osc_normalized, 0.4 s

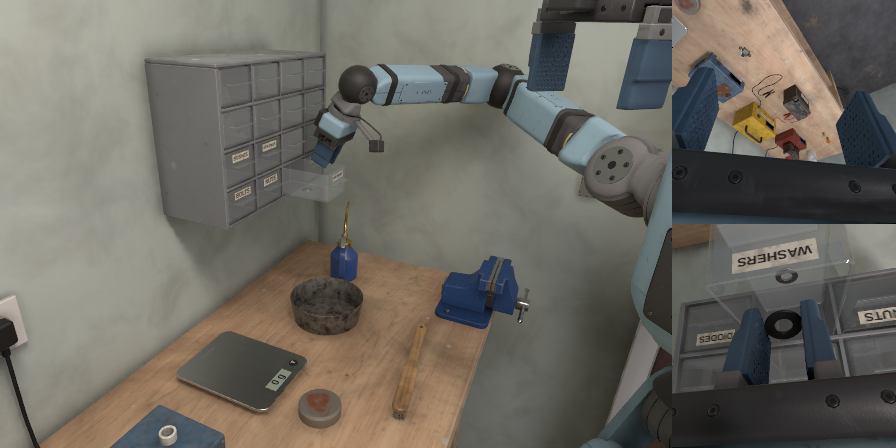R 470 -683 395, 30 -30 -91, 70 71 0, 27. L 430 -52 624, 0 0 -100, 0 100 0, 94. Camera 779 282 671, -31 -87 -39, -95 32 2

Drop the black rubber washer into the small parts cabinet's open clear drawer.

[0.033, -0.029, -0.209, 0.000, 0.000, 0.001, 0.47, 0.001, 0.001, 0.000, 0.000, 0.000, 0.001, -1.00]
